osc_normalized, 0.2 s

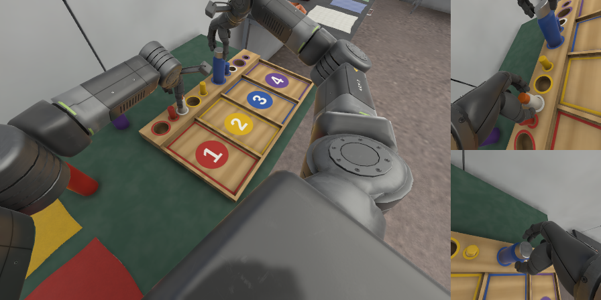R 571 -497 962, -1 -1 -100, 99 -14 0, 56, tips 15 11 124, 24 82 125, 6 83 125, -10 40 66, -22 40 59. L 522 -274 889, 1 -1 -100, -84 54 -1, 40, tips 15 -19 124, 23 -74 125, 6 -74 126, -10 -41 65, -21 -39 60. Base. Head -43 54. Camera 88 -54 1315, 35 -39 -85, -68 -73 6

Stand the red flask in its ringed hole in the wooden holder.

[0.003, -0.003, 0.014, 0.000, 0.000, 0.000, -0.34, -0.001, -0.029, 0.000, 0.000, 0.036, 0.000, 0.000, 0.031, 0.000, 0.000, 0.000, 0.000, 0.000, 0.000, 0.000, -0.002, 0.001, 0.029, 0.000, 0.000, 0.000, -0.06, -0.002, 0.048, 0.000, 0.000, -0.048, 0.000, 0.000, -0.049, 0.000, 0.000, 0.000, 0.000, 0.000, 0.000, 0.000, 0.000, 0.000, 0.000, 0.000, 0.000]
